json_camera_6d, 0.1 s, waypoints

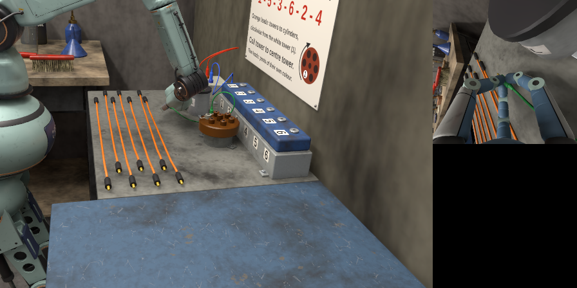R -157 -137 1483, -34 17 92, 14 98 -13, 6, tips 0 -9 144, 11 3 145, -13 3 145. Base. Camera 552, 8 -90 -42
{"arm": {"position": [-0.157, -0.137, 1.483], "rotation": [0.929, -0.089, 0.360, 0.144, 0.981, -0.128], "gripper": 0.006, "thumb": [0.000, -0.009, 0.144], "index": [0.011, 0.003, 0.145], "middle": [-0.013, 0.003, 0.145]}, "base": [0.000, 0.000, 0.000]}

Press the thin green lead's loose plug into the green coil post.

{"arm": {"position": [-0.157, -0.142, 1.481], "rotation": [0.931, -0.091, 0.354, 0.149, 0.979, -0.139], "gripper": 0.000, "thumb": [0.000, -0.007, 0.144], "index": [0.002, 0.002, 0.141], "middle": [-0.003, 0.003, 0.141]}, "base": [0.000, 0.000, 0.000]}
